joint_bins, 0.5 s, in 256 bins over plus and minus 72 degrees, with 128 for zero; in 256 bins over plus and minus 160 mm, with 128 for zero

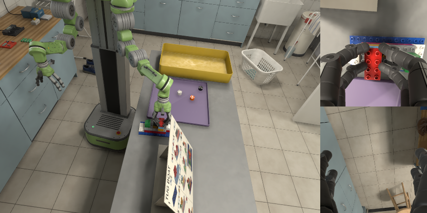R joints -5 -37 96 59 109 161 24, 425 -171 107, 0 0 -100, 0 100 0, 126, tips 18 -74 147, 18 74 147, -18 74 147, -18 -74 147. L joints 43 14 72 17 42 -113 95, 500 565 93, 19 7 -98, 19 -98 -3, 13, tips 18 15 147, 18 -14 146, -18 -18 147, -18 16 146. Torso joints 735. Base. Camera 1300 673 1044, -69 -11 -71, -24 97 8

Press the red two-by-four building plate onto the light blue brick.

128 127 128 129 128 128 128 255 128 128 128 128 128 128 128 128 128 128 128 128 128 128 132 127 131 125 130 27 128 128 128 128 128 128 128 131 127 128 127 129 128 128 128 128
